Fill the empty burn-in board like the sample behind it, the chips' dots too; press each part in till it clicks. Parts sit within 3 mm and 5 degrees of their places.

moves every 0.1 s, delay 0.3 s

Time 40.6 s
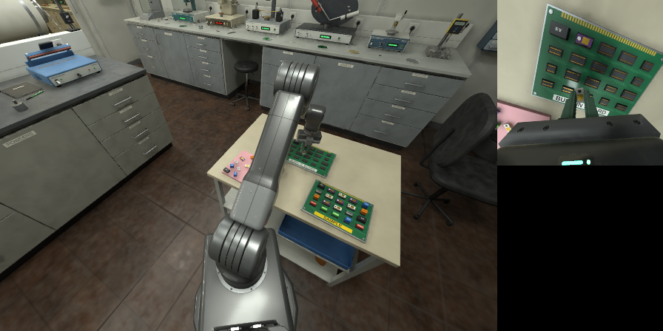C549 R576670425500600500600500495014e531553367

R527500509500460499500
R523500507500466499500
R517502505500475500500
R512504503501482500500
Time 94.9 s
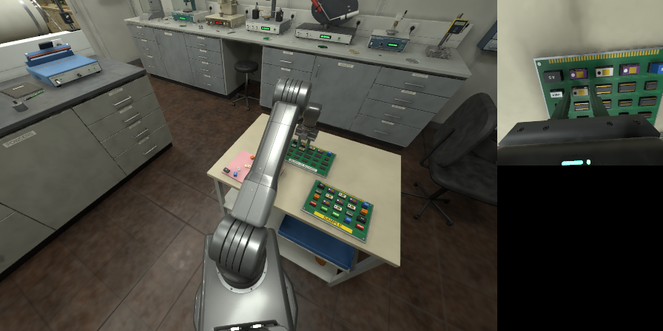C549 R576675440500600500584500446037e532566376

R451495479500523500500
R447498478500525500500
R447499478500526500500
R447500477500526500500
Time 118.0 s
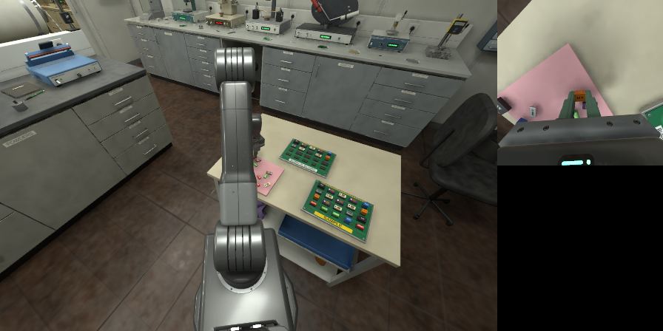C549 R506680422500600500587500549019e492546370

R506482501499503500500
R515484504500508500500
R526488507500514500500
R540492511500522500500
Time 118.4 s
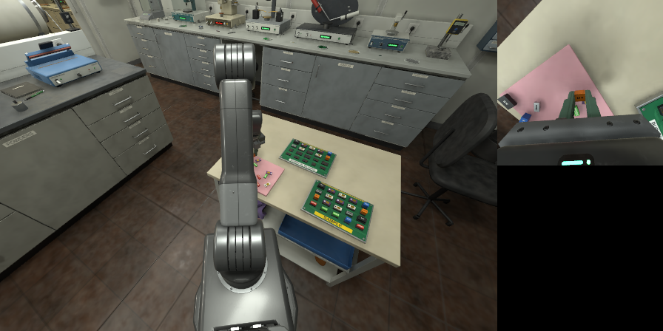C549 R507674423500600500588500548019e492543367

R549495514500527500500
R553497514500529500500
R554499514500530499500
R554499515500530499500
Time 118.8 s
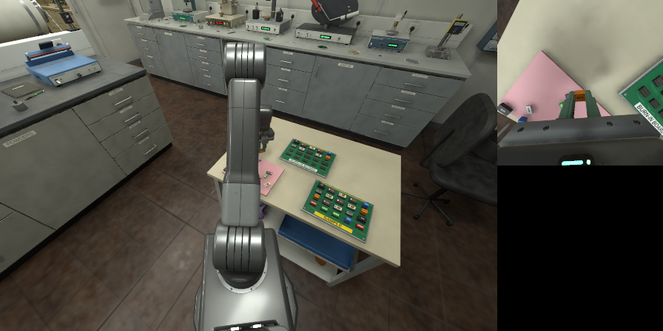C549 R520670427500600500597500524019e498543367

R552500515500529500500
R547500513501526500500
R541501511501523499500
R530502508500517499500
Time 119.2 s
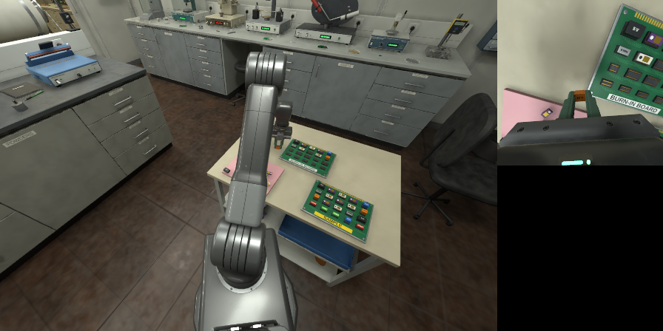C549 R543669433500600500598500479019e511549370

R520504505500512500500
R511504503501507500500
R505503501
R501501500500501499500
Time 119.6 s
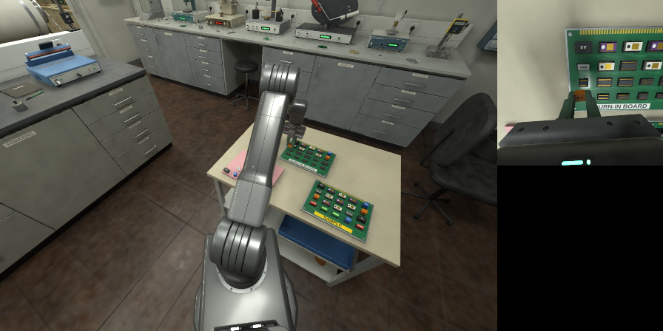C549 R559671438500600500587500450019e521556373

hold
hold
hold
hold
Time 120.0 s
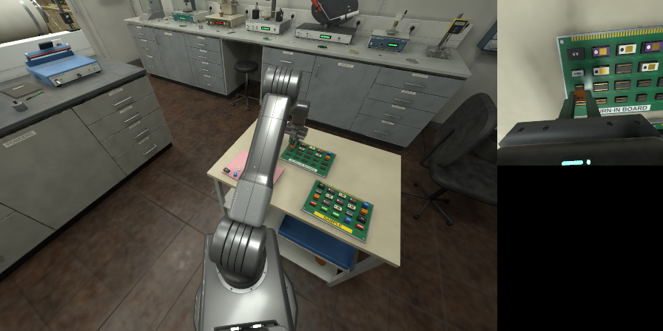C549 R562672439500600500584500446019e523559374

hold
R499498499
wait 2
R499499499
hold
R499500499
R499505499
R499510499
R499510500
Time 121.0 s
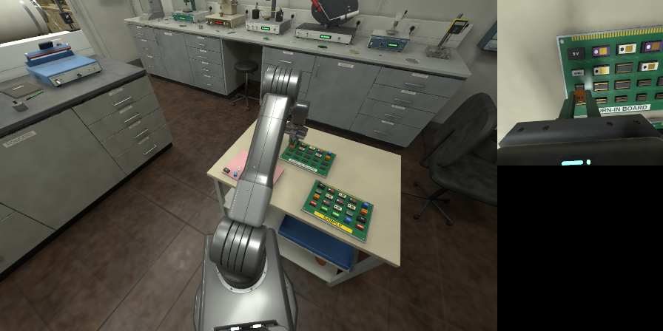C549 R562672438500600500584500446019e523558374

R499508500
R499506499
R499505499
R500506499
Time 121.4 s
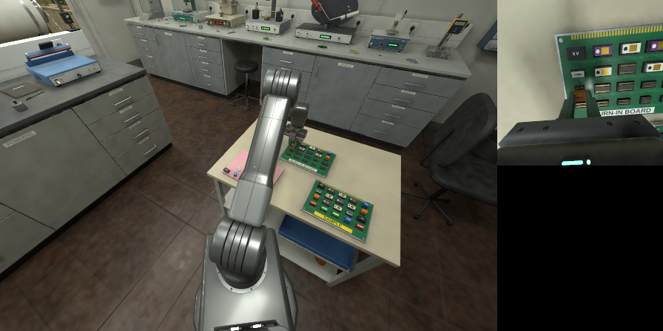C549 R562676439500600500584500446019e523560375

R500508499
R500512499
R499515499
R499516499
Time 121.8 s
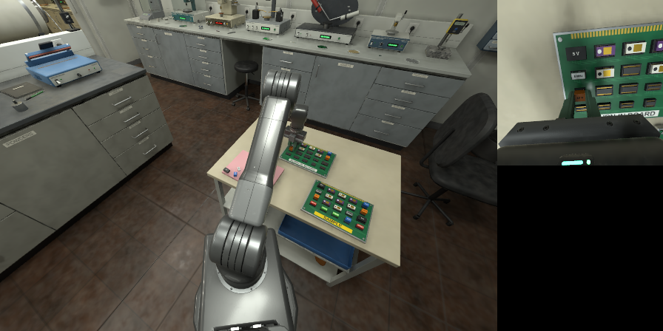C549 R562678439500600500584500446019e524562376

hold
hold
R499518498
R499520498
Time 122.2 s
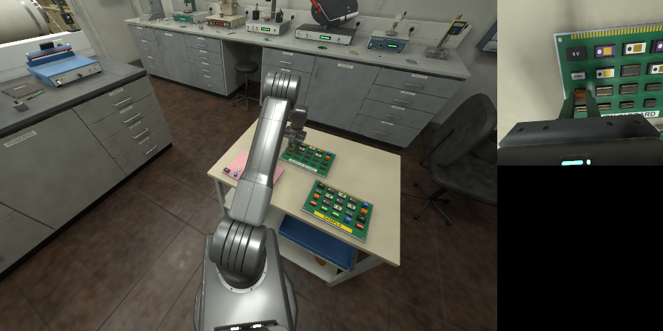C548 R562678440501600501584500446019e524562378

hold
R499521499499500501500
R499520499
hold
R499518499
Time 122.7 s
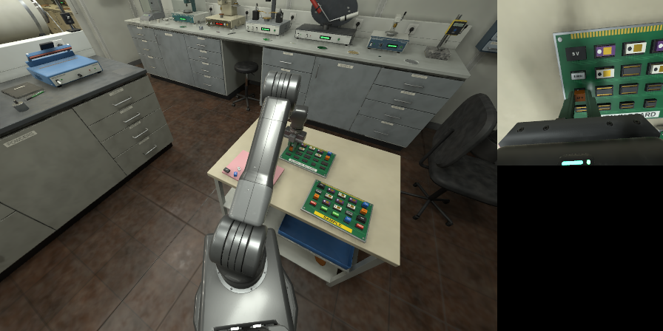C548 R562678440500600501584500446019e524562378

R499510499
R499501499499500500510
R499499499500500500507
R499499499500500500500
hold
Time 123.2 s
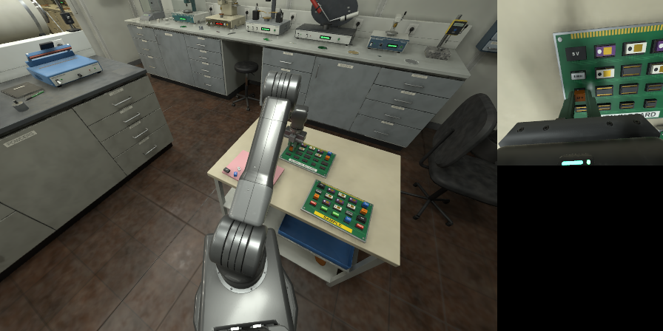C548 R562678439500600501584500446019e524562377

hold
hold
hold
hold
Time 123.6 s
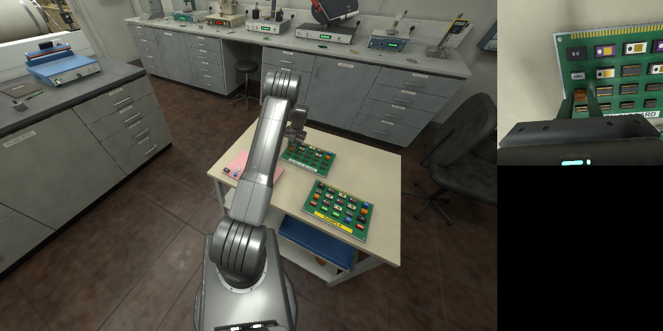C549 R561678439500600500584500446026e524562376

R500494499
R499490499
R497487498500501500500
R493487496500502500500
R482489492500506500500
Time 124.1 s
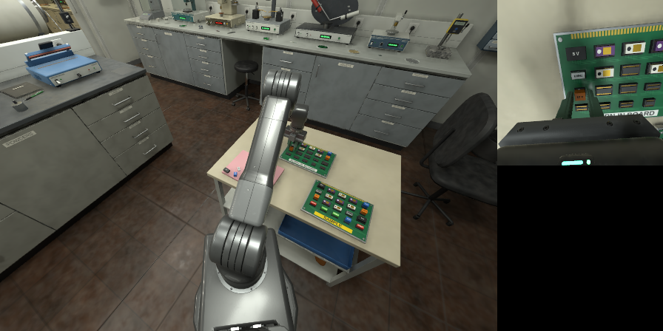C549 R562677439500600500584500446026e524561376

R470491488500510500500
R456494482500515500500
R446496477500519500500
R441497475500520500500
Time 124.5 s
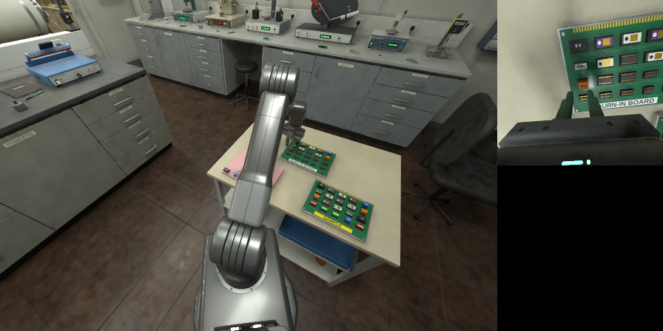C549 R556672436500600500581500441026e521557373

R442499475500520500500
R447501477500518500500
R455503480500516500500
R466505485500512501500
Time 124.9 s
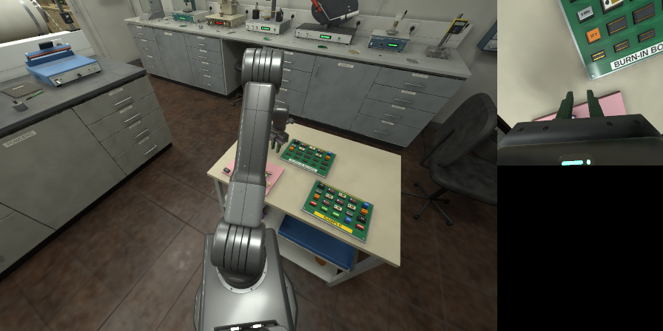C549 R533671427500600500562500421026e509546369

R477507490500508501500
R487507494500505500500
R493506496
R497503498500501500500
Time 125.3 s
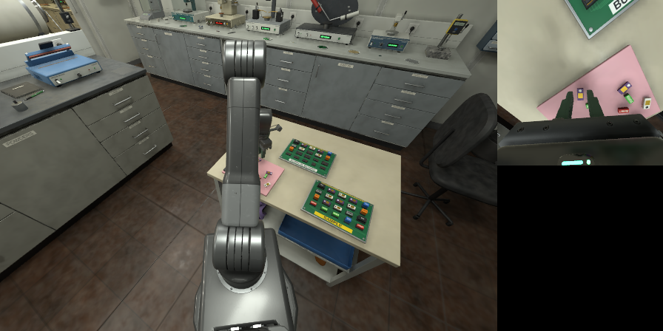C549 R516672420500600500543500410026e498541365

hold
hold
hold
hold
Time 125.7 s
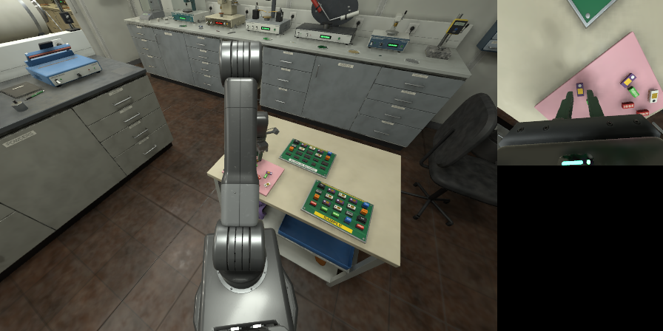C549 R513675419500600500540500408026e496542366

R501500499
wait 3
R500506499
R500513499
R500514499
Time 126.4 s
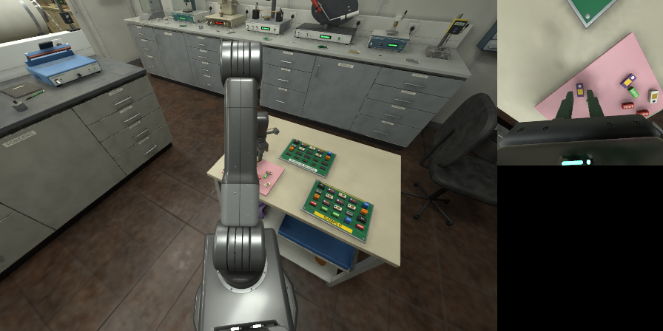C549 R513675419500600500540500408026e496542366

R500510500
R500505499
hold
hold
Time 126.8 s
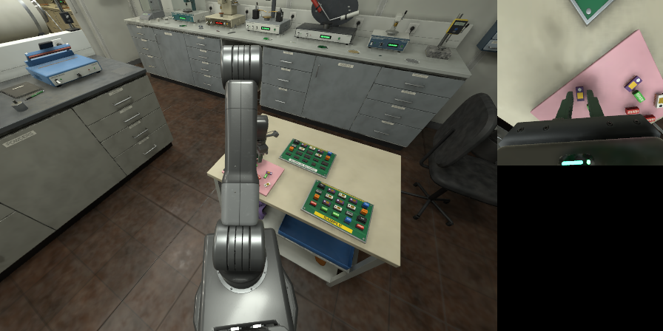C549 R513680418500600500540500408026e496544368

R500499500500500500474
hold
hold
hold
hold
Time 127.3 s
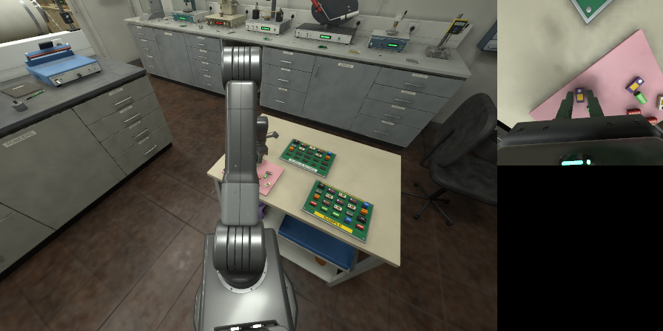C549 R513681419500600500540500408026e496545369

hold
hold
hold
R500493499
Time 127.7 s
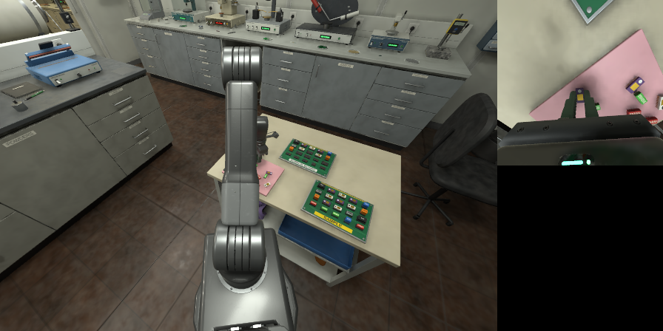C549 R513681419500600500540500408014e496545369

R500487499
R502483499500499500500
R505482500500496500500
R514484503500488500500
R525487504500479500500
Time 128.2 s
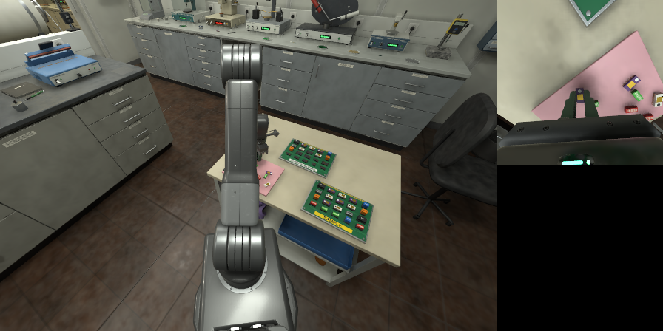C549 R514677419500600500540500409014e496544368

R537492507500469500500
R546495509500462500500
R550498509500459500500
R550499510500458500500
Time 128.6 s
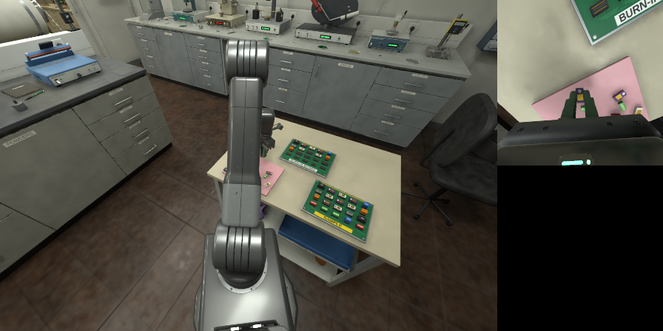C549 R522671420500600500561500420014e500541365

R550499510500457499500
R550499509500457499500
R549499509500457500500
R549499509501458500500
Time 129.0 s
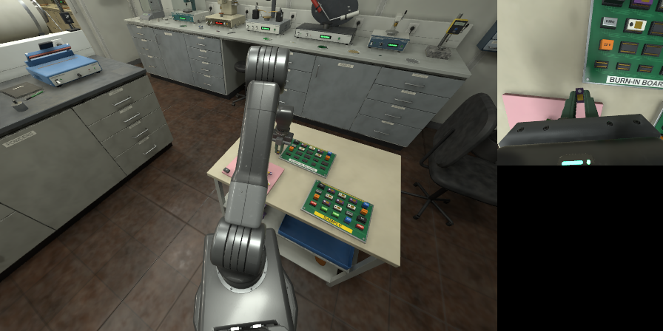C549 R543670425499600500595500470014e512545367

R549500509501458500500
R549499509500458499500
R544500509500462499500
R538501507501467499500
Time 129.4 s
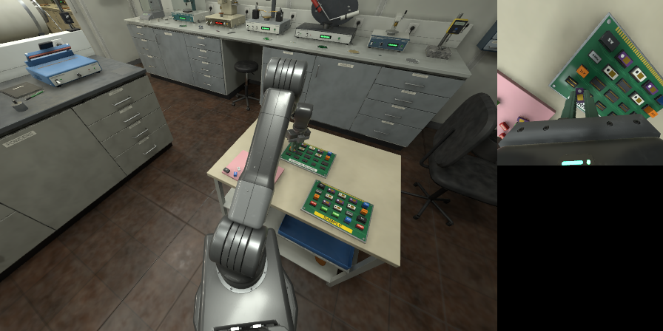C549 R565670429499600500595501532014e524552369

R528503505501475500500
R519503503500483500500
R510503502500490499500
R505503500501495499500
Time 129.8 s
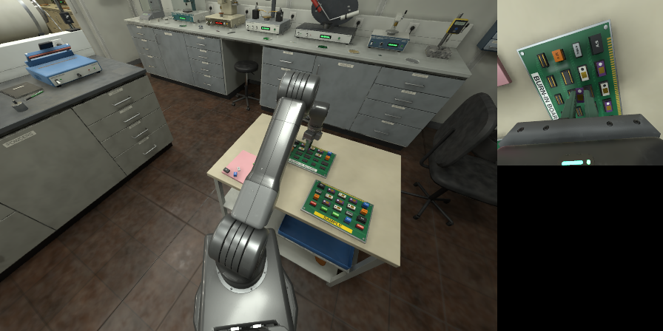C549 R583671432500600500565500576014e534561371

R501501500
hold
R499499500500500500500
R499499499
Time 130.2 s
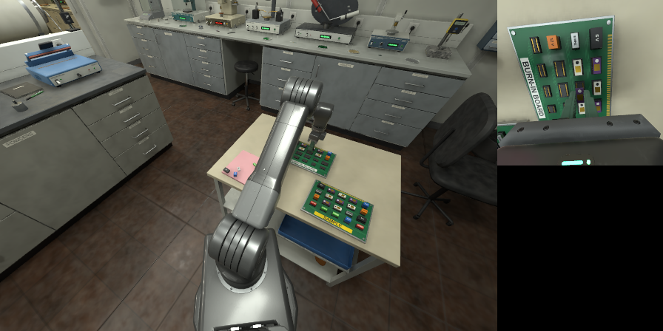C549 R587673433500600500554500584014e538565372

hold
hold
R499498499
R498498499
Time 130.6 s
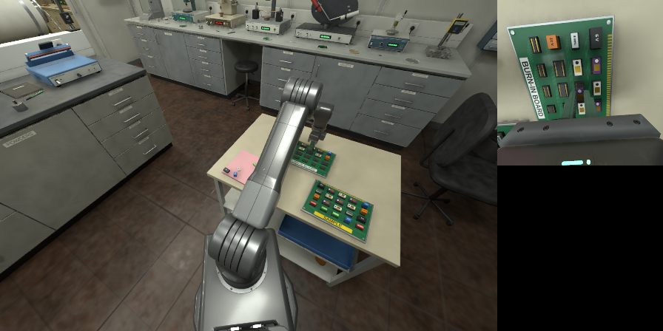C549 R587673433500600500554500584014e538565372

hold
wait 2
R500505499
R500510499
R499511499
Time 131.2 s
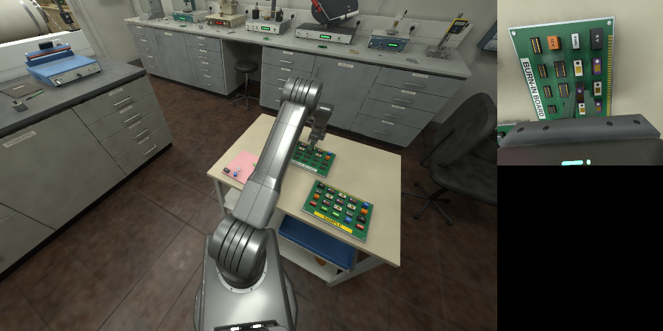C549 R587673433500600500554500584014e537565372

R499508499
R499506499
R499505500
R499507500
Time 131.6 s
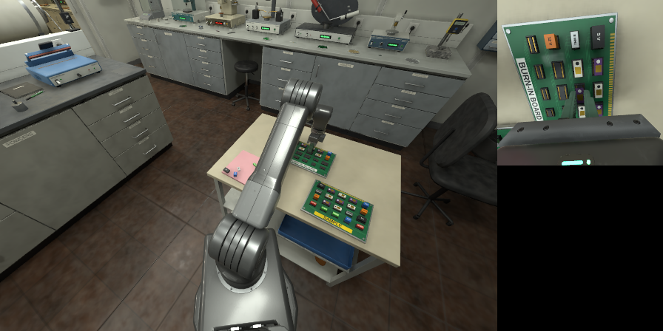C549 R587676433500600500554500584014e538567373

R499510499
R499514499
R499518498
R499519498
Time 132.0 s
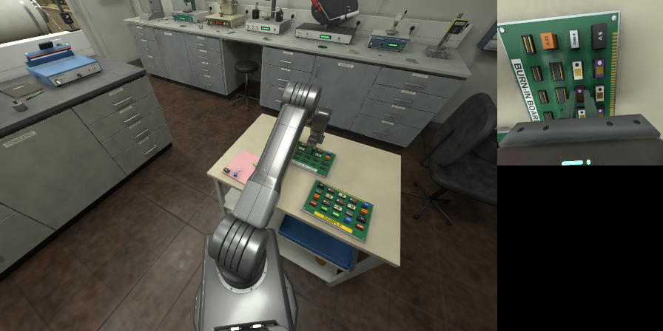C549 R587679434500600500554500584014e538568374

hold
hold
R499509498
R499501498499500501510
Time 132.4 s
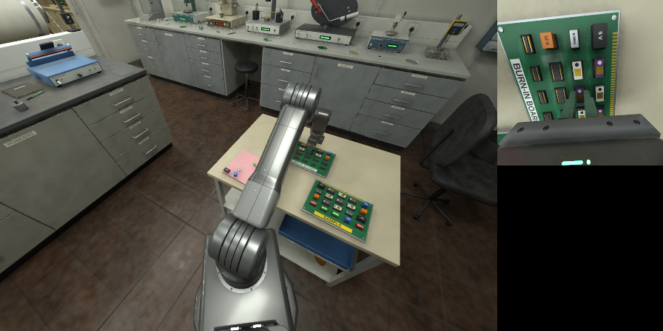C548 R588679435501600501554499584014e539569375

R499499498499500501507
hold
R499498499
hold
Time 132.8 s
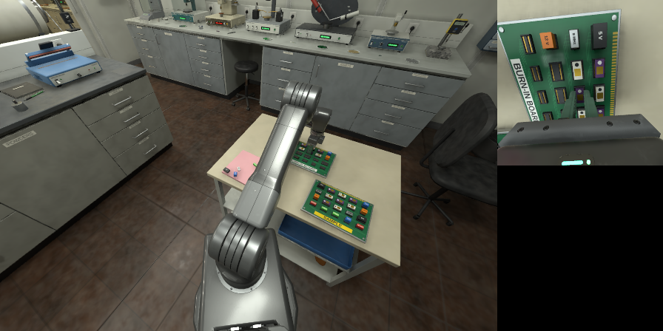C549 R587679434500600500554500584015e538568374

hold
hold
hold
hold
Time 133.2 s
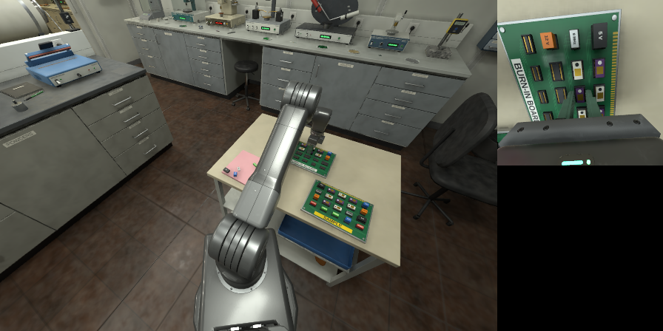C549 R587679434499600500554500584021e538569374

R499494499
R499489499
R498486498500499499500
R495485495500497499504
R487487488500494500500
R478489480500490500500
R467492472500485500500
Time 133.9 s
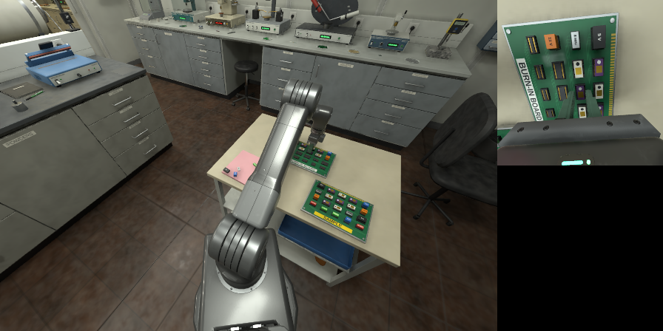C549 R587676433500600500553500584021e538566373

R459495465500481500500
R455498462500479500500
R456499461500479500500
R456499461500479500500
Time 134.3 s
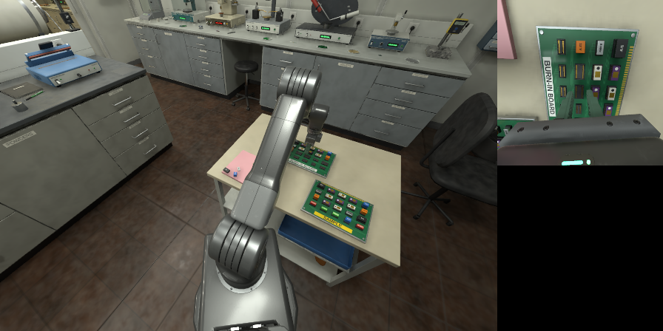C549 R578671426500600500540500592025e532555368

R456499461500479501500
R456499462499479501500
R456499462499479500500
R455499462500479500500
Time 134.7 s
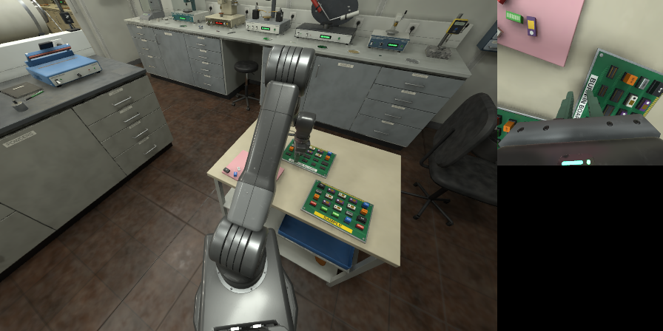C549 R559671409501600501510499600025e523542361

R456500462500480500500
R461501465500482500500
R467503470500484500500
R475505477500488501500
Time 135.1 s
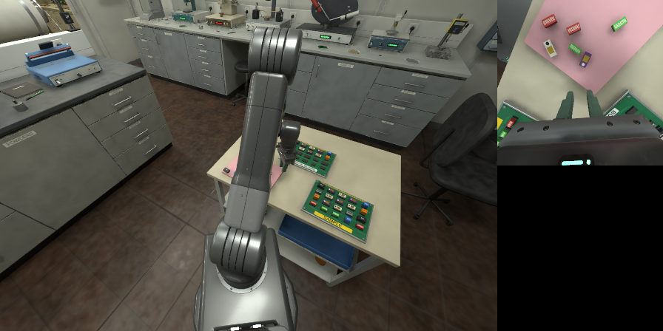C549 R540671393500600500478500597025e512532354

R482506485500492501500
R490507491499495500500
R495506495
R498503498
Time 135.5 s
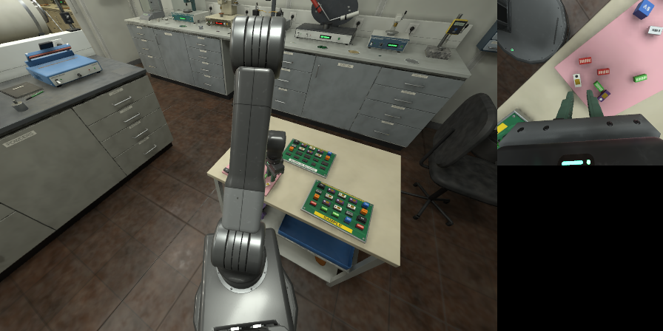C549 R526672380500600501455500589025e505528351

hold
R500500499
R500500499
hold
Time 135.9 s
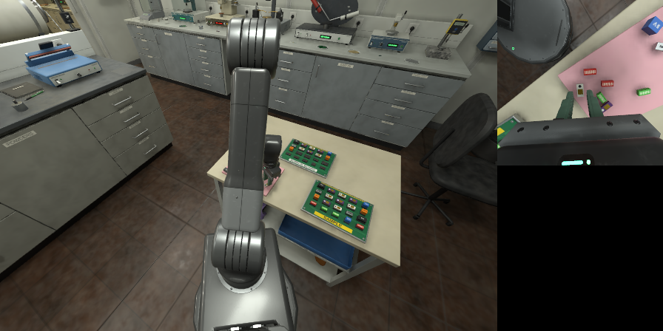C549 R523675378500600500451500587025e503529352

hold
hold
R500500500
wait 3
R500506499
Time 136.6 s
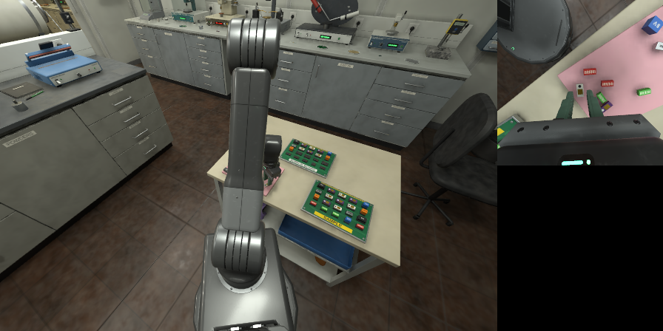C549 R523675378500600500451500587025e503530352

R500513499501501500500
R500514499
R500510499500501500500
R500505499
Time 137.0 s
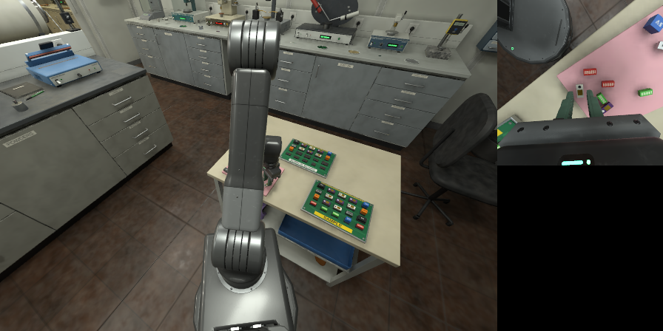C549 R523677378500600500451500587025e503530353

hold
hold
R499499499500500500475
hold
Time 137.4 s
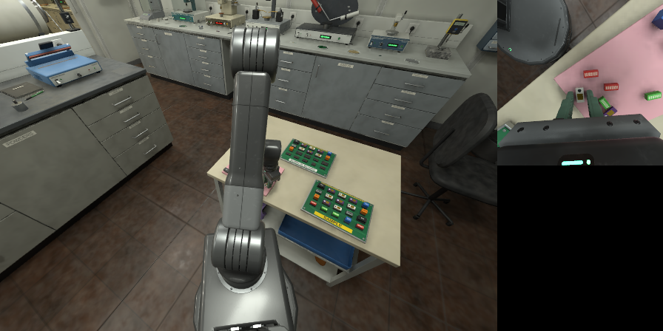C549 R523681378500600500453500588025e504534357

hold
hold
hold
hold
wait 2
